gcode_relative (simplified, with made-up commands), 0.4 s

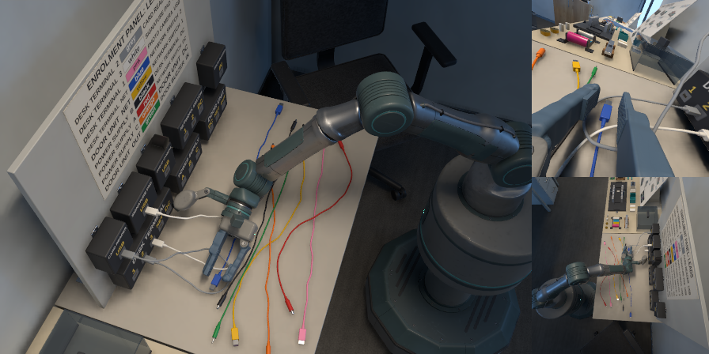R 534 593 42, -8 93 -36, 99 12 8, 33. Base. Camera 117 1003 1254, 30 -48 -82, -86 -52 -1

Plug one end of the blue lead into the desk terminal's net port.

G91 G1 X-2.2 Y-2.8 Z-19.3 A0.3 B0.3 C0.7 S20.2
